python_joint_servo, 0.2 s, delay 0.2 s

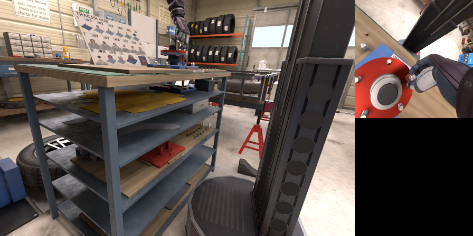R joints 75 34 -116 97 88 -61 -102, 402 -122 980, 36 -10 -93, -89 25 -38, 17, tips 11 25 104, 20 54 105, 5 54 105, -8 33 53, -18 33 48. Torso joints 893. Base. Camera 131 707 891, 28 -91 -30, -95 -31 5
arm.servo_j([1.316, 0.595, -2.017, 1.689, 1.544, -1.061, -1.783])
arm.gripper.move(0.017)
arm.move_thumb(0.011, 0.025, 0.104)
arm.move_index(0.020, 0.054, 0.105)
arm.move_middle(0.005, 0.054, 0.105)
arm.move_ring(-0.008, 0.033, 0.053)
arm.move_little(-0.018, 0.033, 0.048)
torso.move(0.893)
base.move(0.000, 0.000, 0.000)

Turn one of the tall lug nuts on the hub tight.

arm.servo_j([1.266, 0.681, -1.945, 1.722, 1.432, -0.883, -0.857])
arm.gripper.move(0.001)
arm.move_thumb(0.014, 0.039, 0.099)
arm.move_index(0.019, 0.048, 0.103)
arm.move_middle(0.005, 0.047, 0.102)
arm.move_ring(-0.008, 0.034, 0.050)
arm.move_little(-0.017, 0.033, 0.045)
